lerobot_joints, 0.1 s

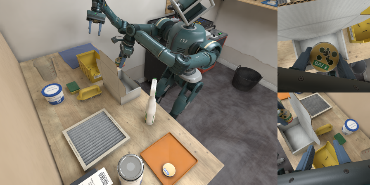R joints 85 39 -30 71 -96 100 -44, 587 -261 343, 45 56 -70, 89 -37 28, 46. L joints 101 9 -75 78 -99 94 46, 536 -32 236, 35 -14 -92, -37 -93 0, 58. Torso joints 390. Base. Camera 895 694 772, -41 -59 -70, -84 55 3
{"right_j1.pos": 85.4, "right_j2.pos": 38.6, "right_j3.pos": -30.1, "right_j4.pos": 71.4, "right_j5.pos": -96.2, "right_j6.pos": 100.0, "right_j7.pos": -44.5, "right_grip.pos": 42, "left_j1.pos": 101.0, "left_j2.pos": 9.1, "left_j3.pos": -74.8, "left_j4.pos": 77.6, "left_j5.pos": -99.4, "left_j6.pos": 93.7, "left_j7.pos": 46.2, "left_grip.pos": 53, "t1.pos": 390.2, "forward.pos": 0.0, "left.pos": 0.0, "turn_left.pos": 0.0}

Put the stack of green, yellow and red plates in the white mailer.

{"right_j1.pos": 85.4, "right_j2.pos": 38.7, "right_j3.pos": -30.2, "right_j4.pos": 71.6, "right_j5.pos": -96.1, "right_j6.pos": 99.9, "right_j7.pos": -44.3, "right_grip.pos": 42, "left_j1.pos": 101.1, "left_j2.pos": 9.2, "left_j3.pos": -74.9, "left_j4.pos": 77.6, "left_j5.pos": -99.4, "left_j6.pos": 93.6, "left_j7.pos": 46.1, "left_grip.pos": 50, "t1.pos": 369.5, "forward.pos": 0.1, "left.pos": 0.0, "turn_left.pos": 0.0}
